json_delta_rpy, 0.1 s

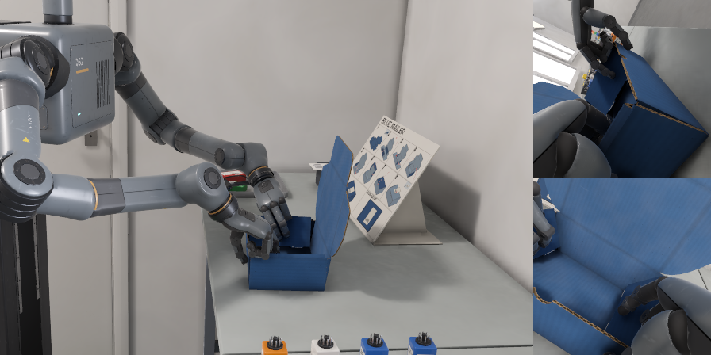R 530 -103 58, 1 18 -98, 97 25 5, 24, tips 23 30 122, 28 97 124, 6 44 73, -13 40 66. L 555 116 42, 46 -3 -89, -28 94 -18, 25, tips 17 -27 123, 26 -69 124, 6 -68 123, -14 -43 57. Base. Camera 763 -1370 600, -16 95 -27, 98 18 5

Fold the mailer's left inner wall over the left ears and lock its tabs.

{"right": {"grip": 0.24}, "left": {"position": {"x": -0.4, "y": 0.2, "z": -3.3}, "grip": 0.05, "thumb": {"thumb_x": 0.4, "thumb_y": -3.0, "thumb_z": -1.6}, "index": {"index_x": -0.2, "index_y": 1.3, "index_z": -0.1}}}
